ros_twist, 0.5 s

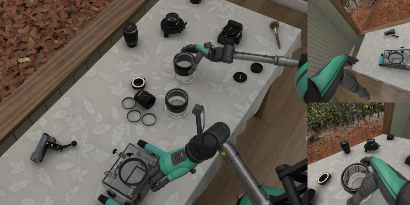R 376 -687 105, 74 0 -68, 0 -100 1, 96, tips 15 -21 118, 21 115 119, 4 115 121, -12 115 117, -28 112 97. L 583 16 444, 0 0 -100, -100 0 0, 96, tips 15 12 123, 21 -106 124, 4 -106 125, -13 -107 122, -28 -104 102. Camera 674 493 1446, -7 -59 -81, -98 18 -5

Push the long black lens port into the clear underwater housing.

right_twist: {linear: {x: 0.001, y: 0.000, z: -0.003}, angular: {x: 0.00, y: 0.00, z: 0.00}}
right_gripper: {position: 0.096}
right_thumb: {thumb_x: -0.001, thumb_y: 0.010, thumb_z: 0.005}
right_index: {index_x: 0.000, index_y: -0.012, index_z: 0.006}
right_middle: {middle_x: 0.001, middle_y: -0.009, middle_z: 0.005}
right_ring: {ring_x: 0.000, ring_y: -0.009, ring_z: 0.005}
right_little: {little_x: 0.000, little_y: -0.009, little_z: 0.007}
left_twist: {linear: {x: 0.000, y: 0.000, z: 0.000}, angular: {x: 0.00, y: 0.00, z: 0.00}}
left_gripper: {position: 0.096}
left_thumb: {thumb_x: 0.000, thumb_y: 0.000, thumb_z: 0.000}
left_index: {index_x: 0.000, index_y: 0.000, index_z: 0.000}
left_middle: {middle_x: 0.000, middle_y: 0.000, middle_z: 0.000}
left_ring: {ring_x: 0.000, ring_y: 0.000, ring_z: 0.000}
left_little: {little_x: 0.000, little_y: 0.000, little_z: 0.000}
